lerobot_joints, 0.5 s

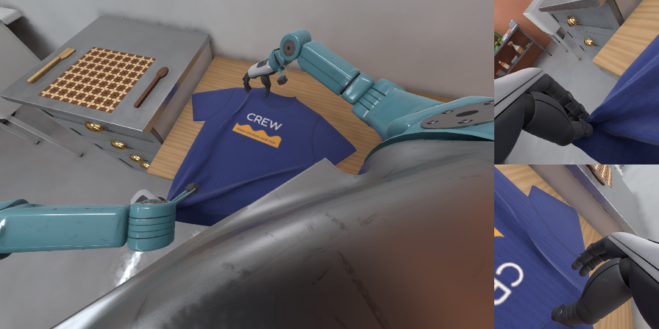R joints 41 49 -29 83 66 -61 -23, 564 -353 878, 4 -5 -100, 83 55 1, 60, tips 15 9 124, 21 84 126, 4 84 125. L joints 80 23 -113 136 38 -114 148, 321 125 870, 0 0 -100, -85 -52 0, 0, tips 16 -35 125, 22 -50 126, 6 -51 125. Torso joints 316. Base. Head -32 65. Camera 118 -32 1349, 37 -22 -90, -52 -85 0
{"right_j1.pos": 41.0, "right_j2.pos": 48.5, "right_j3.pos": -29.3, "right_j4.pos": 83.3, "right_j5.pos": 65.8, "right_j6.pos": -60.9, "right_j7.pos": -23.4, "right_grip.pos": 63, "right_thumb_x.pos": 15.2, "right_thumb_y.pos": 9.4, "right_thumb_z.pos": 124.5, "right_index_x.pos": 21.1, "right_index_y.pos": 84.4, "right_index_z.pos": 125.5, "right_middle_x.pos": 4.2, "right_middle_y.pos": 84.4, "right_middle_z.pos": 125.1, "left_j1.pos": 79.6, "left_j2.pos": 23.1, "left_j3.pos": -113.4, "left_j4.pos": 136.4, "left_j5.pos": 37.8, "left_j6.pos": -114.2, "left_j7.pos": 147.6, "left_grip.pos": 0, "left_thumb_x.pos": 16.1, "left_thumb_y.pos": -35.0, "left_thumb_z.pos": 124.8, "left_index_x.pos": 21.5, "left_index_y.pos": -50.3, "left_index_z.pos": 125.5, "left_middle_x.pos": 5.5, "left_middle_y.pos": -50.5, "left_middle_z.pos": 124.9, "t1.pos": 315.8, "forward.pos": 0.0, "left.pos": 0.0, "turn_left.pos": 0.0, "pan.pos": -31.6, "tilt.pos": 64.5}

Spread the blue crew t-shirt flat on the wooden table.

{"right_j1.pos": 54.1, "right_j2.pos": 36.5, "right_j3.pos": -32.1, "right_j4.pos": 56.4, "right_j5.pos": 64.2, "right_j6.pos": -57.1, "right_j7.pos": -37.4, "right_grip.pos": 63, "right_thumb_x.pos": 15.4, "right_thumb_y.pos": 8.9, "right_thumb_z.pos": 124.4, "right_index_x.pos": 21.0, "right_index_y.pos": 84.6, "right_index_z.pos": 125.5, "right_middle_x.pos": 4.2, "right_middle_y.pos": 84.6, "right_middle_z.pos": 125.1, "left_j1.pos": 79.6, "left_j2.pos": 23.1, "left_j3.pos": -113.4, "left_j4.pos": 136.4, "left_j5.pos": 37.8, "left_j6.pos": -114.2, "left_j7.pos": 147.5, "left_grip.pos": 0, "left_thumb_x.pos": 20.2, "left_thumb_y.pos": -74.2, "left_thumb_z.pos": 104.4, "left_index_x.pos": 18.0, "left_index_y.pos": -25.8, "left_index_z.pos": 112.3, "left_middle_x.pos": 5.0, "left_middle_y.pos": -38.4, "left_middle_z.pos": 117.8, "t1.pos": 315.8, "forward.pos": 0.2, "left.pos": 0.0, "turn_left.pos": 0.0, "pan.pos": -31.6, "tilt.pos": 64.5}
